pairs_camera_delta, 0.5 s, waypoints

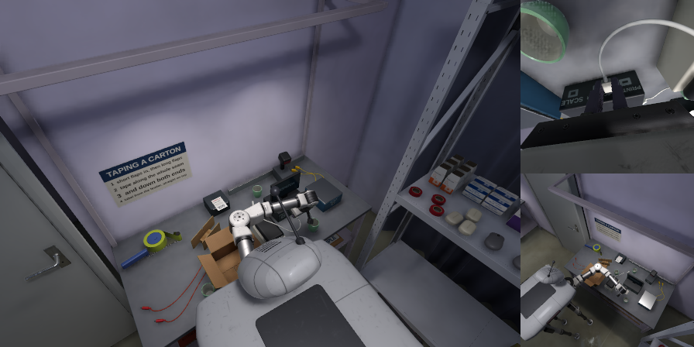R 194 226 1476, -20 47 86, -84 37 -40, 16. Base. Camera 1253, -1 -74 -68

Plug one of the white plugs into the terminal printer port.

position x=+21 y=+4 z=+18 rotation rx=-0.3 ry=-0.1 rz=-0.3 grip=-7
